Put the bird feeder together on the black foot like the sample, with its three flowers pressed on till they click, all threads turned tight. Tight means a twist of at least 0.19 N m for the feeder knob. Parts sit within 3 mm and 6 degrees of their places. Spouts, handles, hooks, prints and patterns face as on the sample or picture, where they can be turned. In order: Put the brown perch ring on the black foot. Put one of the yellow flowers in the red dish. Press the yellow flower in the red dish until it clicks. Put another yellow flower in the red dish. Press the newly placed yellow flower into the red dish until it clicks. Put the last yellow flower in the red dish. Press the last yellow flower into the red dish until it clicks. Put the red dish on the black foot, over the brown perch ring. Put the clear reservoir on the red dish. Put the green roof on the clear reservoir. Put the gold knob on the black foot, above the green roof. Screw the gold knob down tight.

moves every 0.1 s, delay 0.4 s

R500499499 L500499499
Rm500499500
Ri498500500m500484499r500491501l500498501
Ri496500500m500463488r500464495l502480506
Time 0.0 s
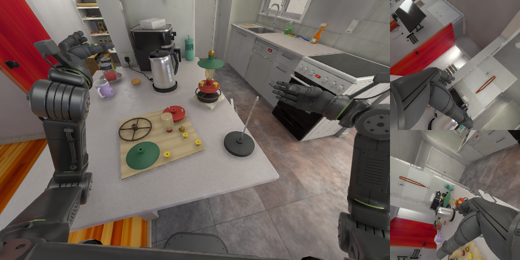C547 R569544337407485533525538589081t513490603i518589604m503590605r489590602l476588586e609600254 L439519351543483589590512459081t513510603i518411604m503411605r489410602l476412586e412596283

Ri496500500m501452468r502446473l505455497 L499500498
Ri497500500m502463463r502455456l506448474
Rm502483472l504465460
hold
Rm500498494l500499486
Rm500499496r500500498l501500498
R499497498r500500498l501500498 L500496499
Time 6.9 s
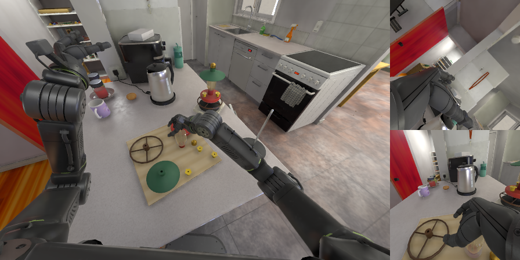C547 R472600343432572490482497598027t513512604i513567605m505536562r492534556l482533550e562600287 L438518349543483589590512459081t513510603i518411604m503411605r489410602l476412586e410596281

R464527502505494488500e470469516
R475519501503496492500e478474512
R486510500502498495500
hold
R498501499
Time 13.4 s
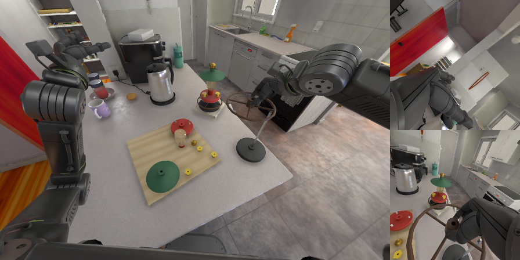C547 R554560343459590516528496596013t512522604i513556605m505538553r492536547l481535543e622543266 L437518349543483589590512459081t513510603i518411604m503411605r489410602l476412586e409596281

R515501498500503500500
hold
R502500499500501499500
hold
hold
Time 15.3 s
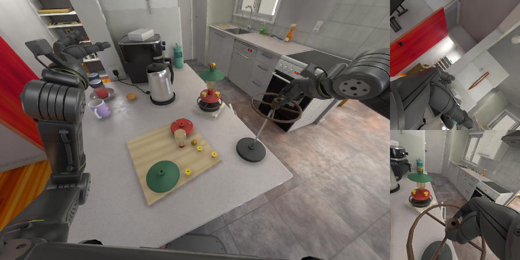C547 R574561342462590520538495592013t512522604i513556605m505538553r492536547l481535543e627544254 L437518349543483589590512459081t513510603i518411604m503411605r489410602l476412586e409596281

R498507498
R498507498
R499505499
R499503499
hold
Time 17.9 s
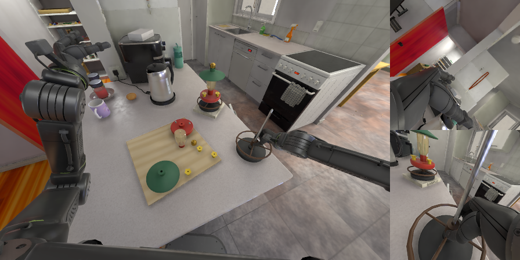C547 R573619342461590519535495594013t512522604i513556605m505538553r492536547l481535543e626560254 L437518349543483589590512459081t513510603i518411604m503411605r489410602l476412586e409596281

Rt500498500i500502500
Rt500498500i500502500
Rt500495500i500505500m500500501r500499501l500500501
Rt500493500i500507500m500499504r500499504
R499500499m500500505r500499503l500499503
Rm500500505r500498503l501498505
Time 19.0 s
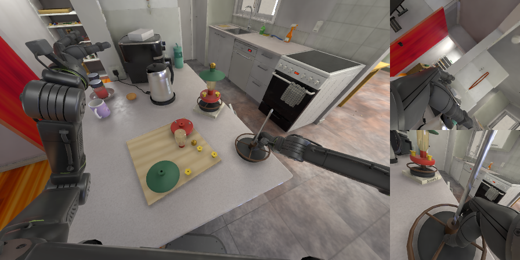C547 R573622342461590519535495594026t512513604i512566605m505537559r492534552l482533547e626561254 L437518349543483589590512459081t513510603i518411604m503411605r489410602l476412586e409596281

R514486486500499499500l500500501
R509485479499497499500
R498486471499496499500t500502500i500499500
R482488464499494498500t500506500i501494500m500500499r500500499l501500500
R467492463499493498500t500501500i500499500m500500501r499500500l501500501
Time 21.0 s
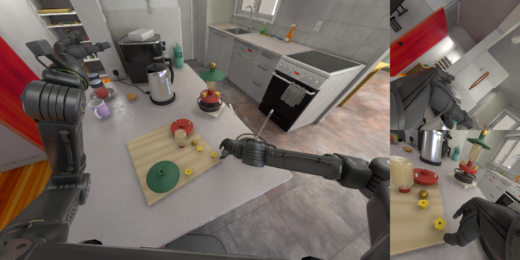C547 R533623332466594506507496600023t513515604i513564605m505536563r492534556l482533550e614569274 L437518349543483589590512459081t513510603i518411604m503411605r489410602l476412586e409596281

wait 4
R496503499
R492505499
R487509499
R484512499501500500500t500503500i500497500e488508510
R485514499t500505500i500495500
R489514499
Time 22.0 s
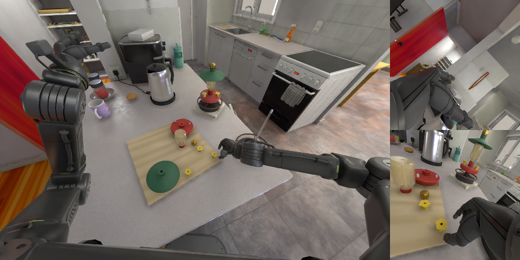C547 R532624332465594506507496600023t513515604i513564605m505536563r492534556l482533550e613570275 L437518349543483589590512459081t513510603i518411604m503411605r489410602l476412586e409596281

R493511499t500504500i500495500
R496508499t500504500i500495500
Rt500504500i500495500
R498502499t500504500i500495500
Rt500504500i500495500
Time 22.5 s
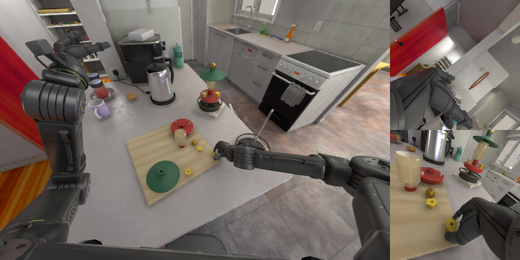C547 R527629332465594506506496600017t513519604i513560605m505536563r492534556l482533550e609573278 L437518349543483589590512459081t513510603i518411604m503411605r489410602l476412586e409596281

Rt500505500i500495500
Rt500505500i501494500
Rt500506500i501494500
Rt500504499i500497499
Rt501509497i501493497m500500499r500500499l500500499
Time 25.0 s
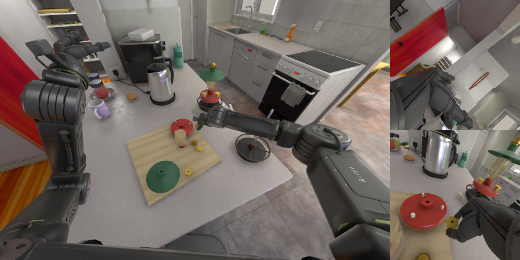C547 R506617370466594504502497600006t513525604i513550605m506538554r492535548l482534544e584566298 L437518349543483589590512459081t513510603i518411604m503411605r489410602l476412586e409596281

R497500502501500500500t501510498i502490497e493501501
Rt501506499i501493498
Rt501505499i501494498m500500501r500500501l500499501
Rm500500502r500499502
Ri501495498l500499502
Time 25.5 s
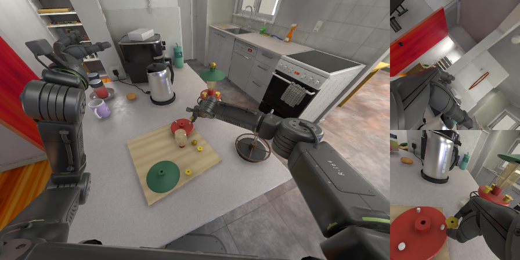C547 R501616381465594504501496600006t513525604i513550605m506537553r492536547l482535543e570565303 L438518349543483589590512459081t513510603i518411604m503411605r489410602l476412586e410596281

R497502498500500502500
R494504499500500505500
R490507499499500508500
R489509500499500510500
R490510499499500508500
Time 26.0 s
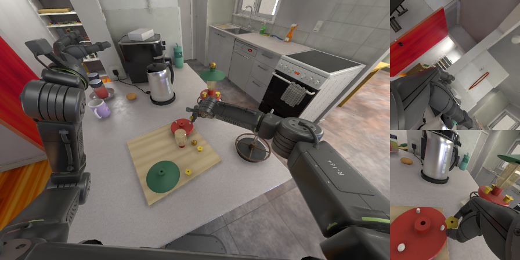C547 R500617381465593505501496600007t513524605i514550605m506537555r492535549l482534545e570565303 L438518349543483589590512459081t513510603i518411604m503411605r489410602l476412586e409596281

R493510498500500506500
R496508498
R498508497
R499506497
R499505498t500504499i500496499m500500501
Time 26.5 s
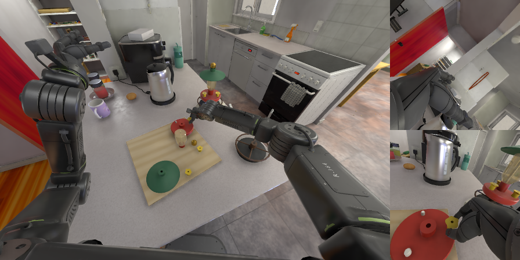C547 R497620382455589503502497600007t513524604i514550605m506537555r492535549l482534545e569568302 L438518349543483589590512459081t513510603i518411604m503411605r489410602l476412586e409596281

Rt500501500i500498500
R499502498t500499500i500501500m500500499
R499501497t500498500i500501500m500500499
Rt500498500i500502500
Rt500497500i500503500
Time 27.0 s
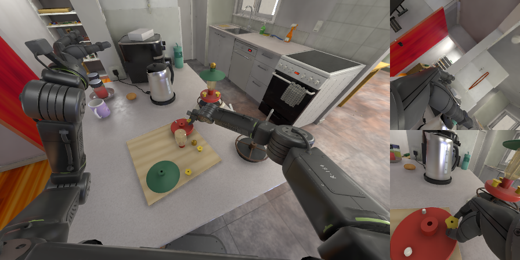C547 R496622382453588504502497600007t513524604i513550605m506537556r492535549l482534545e568571302 L438518349543483589590512459081t513510603i518411604m503411605r489410602l476412586e409596281

Rt500495500i500507500m500500501r500500501l500500501
Rt500491500i500512500m500500502r500500502
Rt500493500m500498504r500500503l500500502
Rm500500505r500500503l500500502
Rm499500505
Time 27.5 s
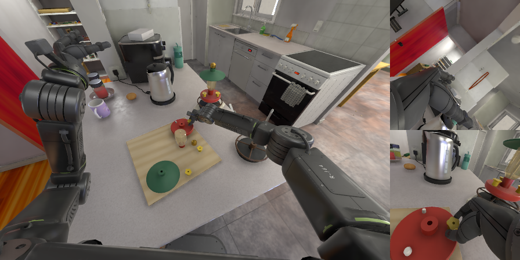C547 R496623382453588504502497600013t513521605i513554605m506537555r492535549l481534545e568571302 L438518349543483589590512459081t513510603i518411604m503411605r489410602l476412586e409596281

R499500497r500500502l500500501
Rr500499503l501499503
Rm500500501
R499499497l501500501
Rl500500501
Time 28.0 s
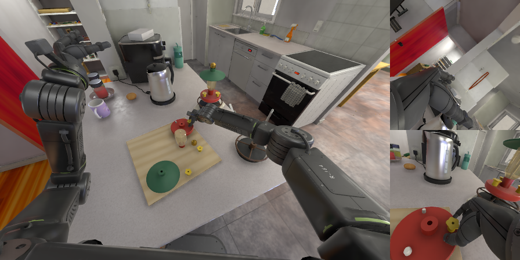C547 R496623382454588504502497600024t513514605i513564606m505537561r492535553l481534547e568571302 L438518349543483589590512459081t513510603i518411604m503411605r489410602l476412586e409596281

hold
R499500497
R499497497500500498500
R498491497500500494500
R498484498500500491500
R497481498501500489500
R498484497501500491500
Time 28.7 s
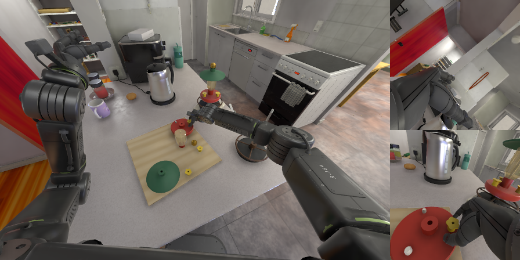C547 R496623381454588504502497600024t513514605i513564606m505537562r492534556l482533550e568571302 L438518349543483589590512459081t513510603i518411604m503411605r489410602l476412586e409596281

R498489497
R499495497500500497500
R499498498
hold
hold
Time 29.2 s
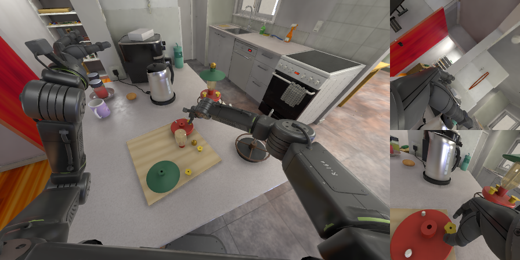C547 R496617381464593505501496600024t513514605i513564606m505537562r492534556l482533550e566567303 L438518349543483589590512459081t513510603i518411604m503411605r489410602l476412586e410596281

R499501493
R498501488
R498503482
R498505479e509502498
R499508483
R499510489
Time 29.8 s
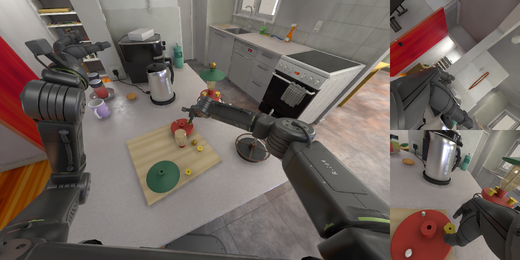C547 R496616381466594505501496600024t513514605i513564606m505537562r492534556l482533550e566566304 L438518349543483589590512459081t513510603i518411604m503411605r489410602l476412586e410596281

R499512494
R499514496i499500500
R499516497i499498500
R499516498
Ri498496500
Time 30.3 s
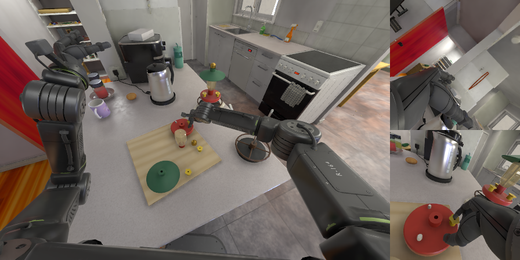C547 R496619375465594505501495600025t513514605i513566605m505537562r492534556l482533550e570567303 L438518349543483589590512459081t513510603i518411604m503411605r489410602l476412586e409596281

hold
Ri498495500
Ri498495500
Ri498495501
hold
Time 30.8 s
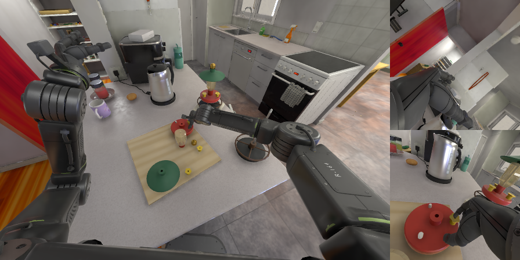C547 R496619376465593507501493600026t513514605i514567605m505537562r492534556l482533550e570568304 L437518349543483589590512459081t513510603i518411604m503411605r489410602l476412586e409597282

R499513498i498494501
R499510498i497494500
R499503498
R500494497496499499500
R505485492497498499500i498494500
R511477484498496500500i499494500
R518476474499493500500t500501500i501500500e534486493
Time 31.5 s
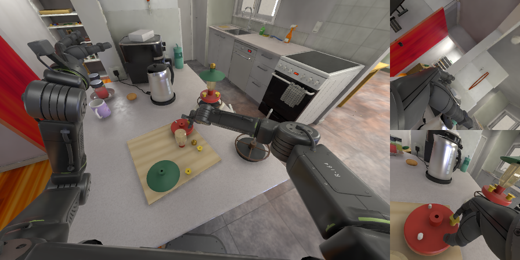C547 R496619376465593507501493600025t513514605i512566605m505537562r492534556l482533550e570568304 L437518349543483589590512459081t513510603i518411604m503411605r489410602l476412586e409597282

R527482464500490500500i501502500e545489487
R530491457500488500500i501503500e549494482
R530498452500486500500e551497477
R522504447500485500500e544499477
R511509443500485500500e535502479
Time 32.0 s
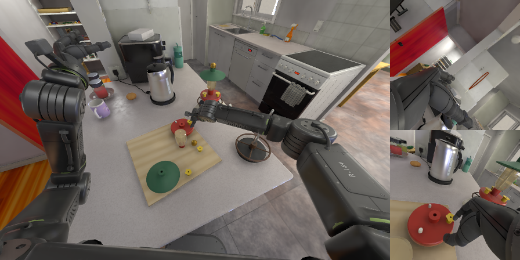C547 R500612370465594504496495600023t513514605i512561606m505537562r492534556l482533550e576564302 L438518348543483589590512459081t513510603i518411604m503411605r489410602l476412586e410596281

R499513441499484500500
R490517439499484500500
R485519439498484500500
R483520438498485499500
R483519441498485499500e504512493
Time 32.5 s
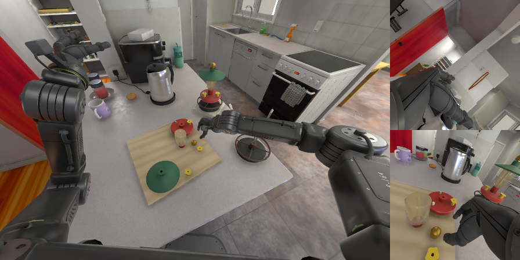C547 R509612349465594498477493597023t513514605i513564606m505537562r492534556l482533550e595563293 L437518349543483589590512459081t513510603i518411604m503411605r489410602l476412586e409596281

R483517446499486499500e502510495
R486514456499489500500e501508496
R489511467499492500500
R493507479499495500500
R496504488
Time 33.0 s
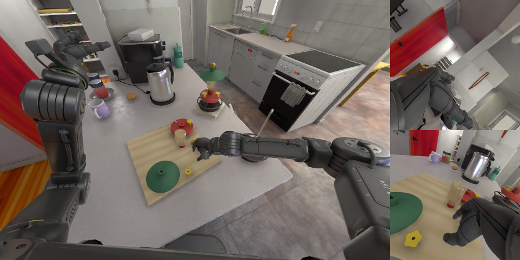C547 R503620323467594489455495589023t513514605i513564606m505537562r492534556l482533550e600569288 L437518349543483589590512459081t513510603i518411604m503411605r489410602l476412586e409596281

hold
hold
hold
hold
hold
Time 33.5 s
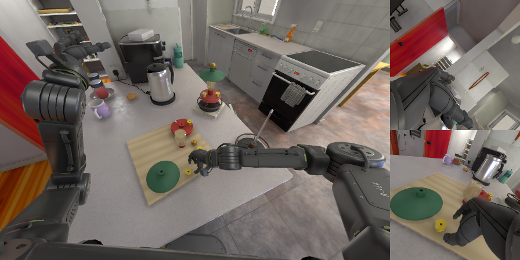C547 R501624314468594485449496586023t513514605i513564606m505537562r492534556l482533550e600572288 L437518349543483589590512459081t513510603i518411604m503411605r489410602l476412586e409596281

hold
R498500500
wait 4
R496503497
R493506495
R489510492
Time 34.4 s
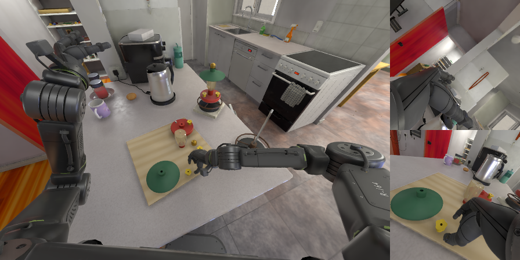C547 R501623314468594485448496586023t513514605i513564606m505537562r492534556l482533550e600572288 L437518349543483589590512459081t513510603i518411604m503411605r489410602l476412586e409596281

R487513490500500500500t500503500i500496500
R488515490t500505500i500494500
R490514492t500505500i500494500
R494511495t500505500i500493500
R496508497t500505500i500493500
Ri500493500
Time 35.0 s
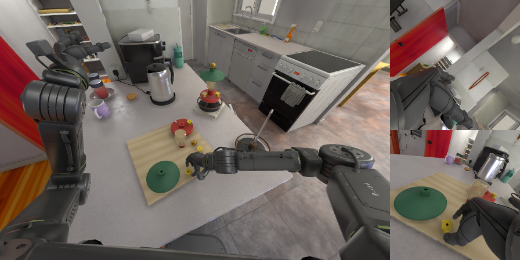C547 R498627312468594485448496586021t513515605i513562606m505537562r492534556l482533550e597575288 L437518349543483589590512459081t513510603i518411604m503411605r489410602l476412586e409596281

Rt499505500i500493500
Rt500505500i501493500
Rt500501500
Rt500505498i501493497r500500499l501500499
Rt501510497i502489495m500500497r500500498l500500498
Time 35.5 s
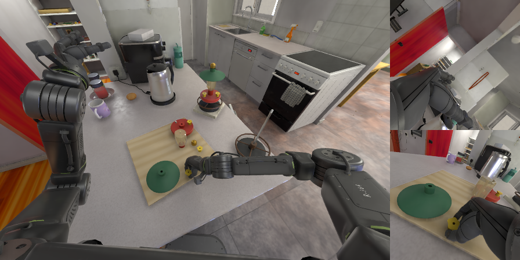C547 R496630311468594485448496586010t513522605i513552606m505537562r492534556l482533550e595578288 L437518349543483589590512459081t513510603i518411604m503411605r489410602l476412586e409596281

Rt501514496i502488495l501500498
Rt501513497i502492497r500500497l501500498
Rt501510498i501494498m500500497l501500498
Rr500500498
R499498499i500492498m500500497r500500498l500500498
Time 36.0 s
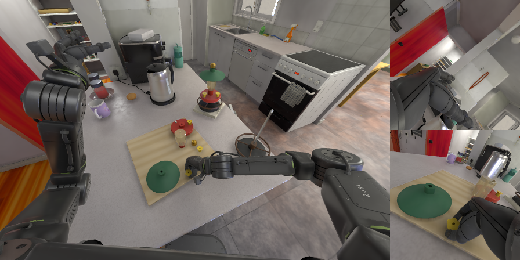C547 R496631311468594485448496586007t513523604i514547605m505537560r492534554l482533549e595578288 L437518349543483589590512459081t513510603i518411604m503411605r489410602l476412586e409597281

R499495499t500507498i500494498m500500497r500500498l500500498
R499487500t500504499i500495499r500500498
R501479501500501500500r500501498l500501499
R506473506500502500500t501505499r500501499e509479503
R513471515500504500500m500500501e514474501
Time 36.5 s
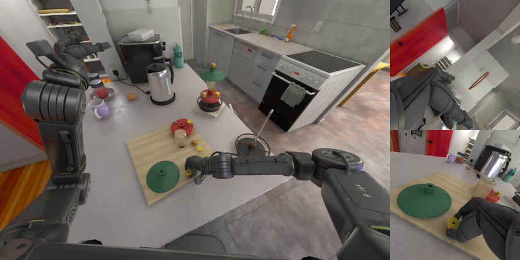C547 R496630311468594485448496586006t513524604i513549606m505537557r492534551l483533546e595578288 L437518349543483589590512459081t513510603i518411604m503411605r489410602l476412586e409596281

R521473526500507500500e517473498
R530477536500510500500e521475493
R537482544500512500500e522477490
R541485548500512500500
R538487550500513500500
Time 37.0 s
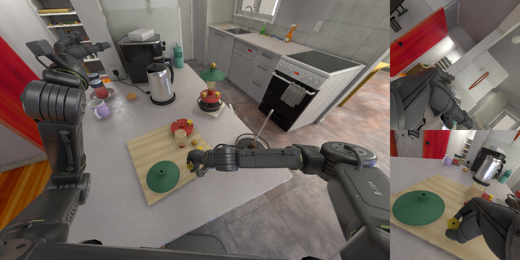C547 R500620316467594486452496588007t513523604i513549606m505537556r492534549l482534545e599571289 L437518349543483589590512459081t513510603i518411604m503411605r489410602l476412586e409596281

R531488550500513499500
R516492550500514499500t500506499
R498496549501514499500
R479500548501514500500t500507499i501494498e465503526
R464504547501513500500t500508498i501493497m500500499r499501499
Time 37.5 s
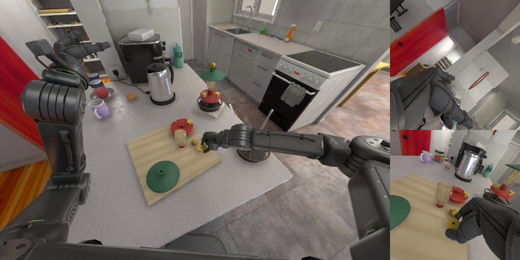C547 R515613336465593492468496595007t513523604i513549606m505537556r492534549l482534545e605563286 L437518349543483589590512459081t513510603i518411604m503411605r489410602l476412586e409596281

R454506546501513500500t501509498i502491497m500500498l500500499
R449507546501514500500t501511497
R447507545501514500500t501511497i501490497m500500498r500501498l500501498
R447507545501514499500t501512497i501489496m500501498e424507522
R449507543501513499500e422504516
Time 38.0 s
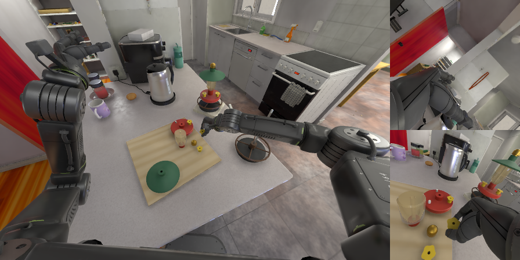C547 R510613355465593498485497599007t513524604i513548605m505537556r492535549l482534545e596563293 L437518349543483589590512459081t513510603i518411604m503411605r489410602l476412586e409596281

R453506539501512499500e422503510
R461505531501510500500e431503504
R471504522501508500500
R481502512
hold
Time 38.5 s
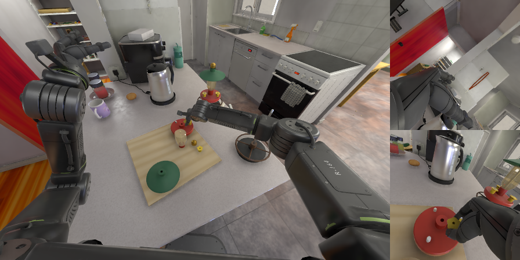C547 R490616375465594504503497600006t513524604i513548605m505538553r491536547l482535543e568566303 L438518349543483589590512459081t513510603i518411604m503411605r489410602l476412586e409596281

Rt501510497i501491497
R498501498501501500500t501506499i501495499
Rt501505499i500496499m500499502r500500501l500499501
hold
Rt501505499i501495498m500499503r500499502l501499502
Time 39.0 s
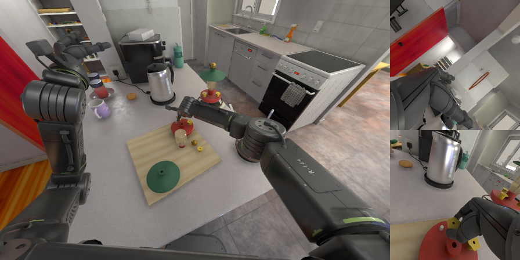C547 R481617383466594507512497599006t513524604i513548605m505538553r492536547l482535543e548566304 L438518349543483589590512459081t513510603i518411604m503411605r489410602l476412586e410596281

hold
hold
R500499497
R500499496
hold
hold
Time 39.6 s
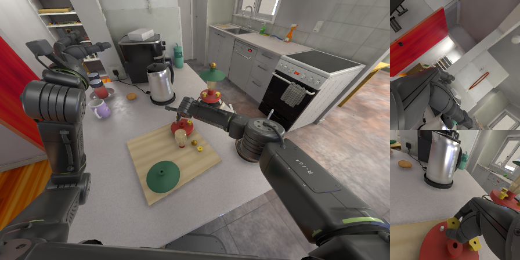C547 R481617383466594508513496599007t514524604i513549605m505537556r492535549l482534545e548566304 L438518349543483589590512459081t513510603i518411604m503411605r489410602l476412586e410596281

hold
R497501499500500502500
R494503499501500504500
R489506500501500507500
R486509500501500509500
R488510500501500508500
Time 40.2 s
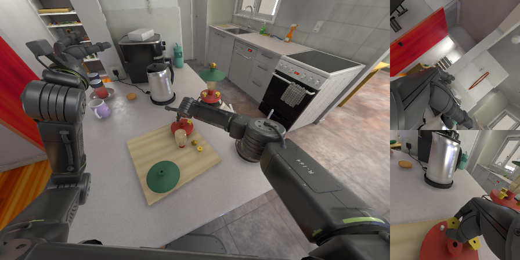C547 R481617383465593508513496599007t514524604i514549605m505537556r492535549l482534545e548566304 L438518349543483589590512459081t513510603i518411604m503411605r489410602l476412586e410596281

R491510499
R496509498501500503500
R498508497
R499506497
R499505497t500504499i500497499
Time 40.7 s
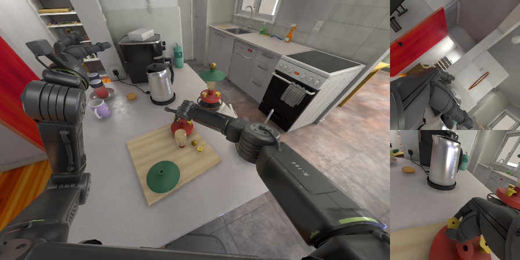C547 R476620384456589509513496599007t514524604i514549605m505537556r492535549l482534545e545570303 L438518349543483589590512459081t513510603i518411604m503411605r489410602l476412586e410596281

Rt500501500i500499500
R499502497t500499500i500501500
R500501497t500498500i500501500
Rt500498500i500502500
Rt500497500i500503500
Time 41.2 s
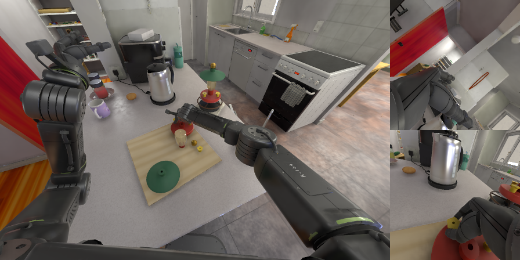C547 R476623384455589509513496599007t514524604i513549605m505537556r492535549l482534545e544571302 L438518349543483589590512459081t513510603i518411604m503411605r489410602l476412586e410596281

Rt500494500i500507500m500500501r500500501l500500501
Rt500490500i500513500m500500502r500500502l500499502
Rt499493500i499511500r500500503l500498502
Rt499497500i499508500m500500502r500500503l500498503
R499497497500500498500m500500504
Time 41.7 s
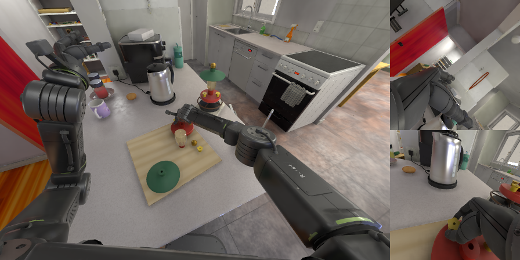C547 R476623384455589509513496599011t514521604i513552605m505537556r492535549l482534545e544571302 L438518349543483589590512459081t513510603i518411604m503411605r489410602l476412586e410596281

R499491497499500495500m500500504r500500502
R498485497499500492500
R498481497499500491500m500500502l501501501
R498482497499500491500r500500501
R499488497
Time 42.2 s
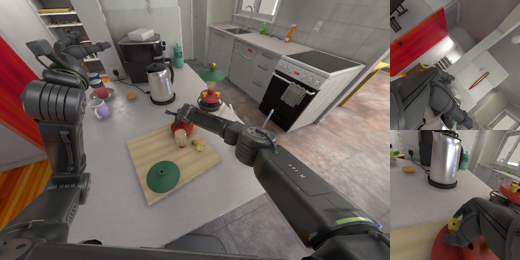C547 R476622384456589509513496599024t513514604i512564605m505537561r492535553l482532549e544571302 L438518349543483589590512459081t513510603i518411604m503411605r489410602l476412586e410596281

Rr500499501l500500501
hold
hold
hold
R499500493
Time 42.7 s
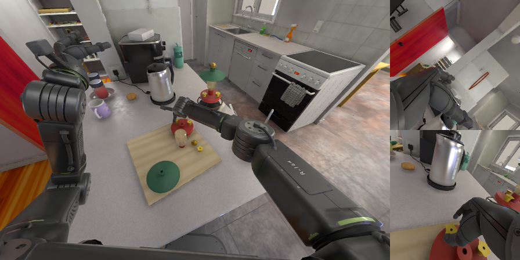C547 R476617384465593508513496599024t513514604i512565605m505537562r492535555l483533549e541566303 L438518349543483589590512459081t513510603i518411604m503411605r489410602l476412586e410596281

R499501487
R499502481e514501502
R499504477
R499507481
R499510487
R499512493
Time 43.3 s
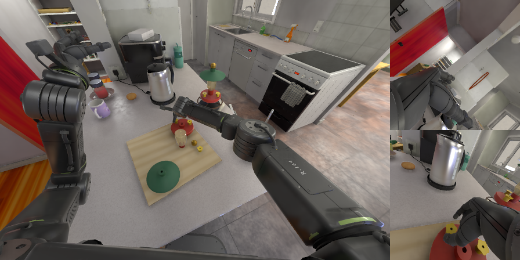C547 R476617382466594508513496599024t513514604i512565605m505537563r492534555l482532550e544566303 L438518349543483589590512459081t513510603i518411604m503411605r489410602l476412586e410596281

R499514495
R499515497i500498500
R498516498
Ri499495500
hold
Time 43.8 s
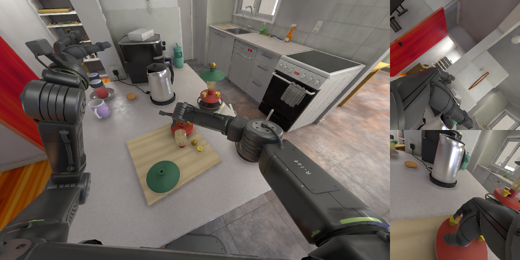C547 R476618378466593509513495599025t513514604i513566605m505537563r492534555l482532550e547567304 L438518349543483589590512459081t513510603i518411604m503411605r489410602l476412586e409596281

Ri498494501
Ri498494501
Ri498493501
hold
R499513498i499493500
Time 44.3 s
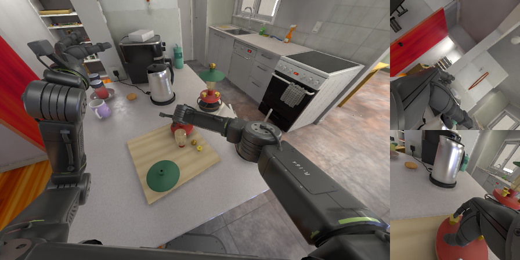C547 R475619379465593511513493599026t513514604i514567605m505537563r492534555l482532550e546568305 L437518349543483589590512459081t513510603i518411604m503411605r489410602l476412586e409597282

R499509498
R500502498i499492500
R501492498
R508483497497499500500t500502500i500496500
R519476496t500501500e526486504
R534476494500498500500i500503500
R547483492500496500500
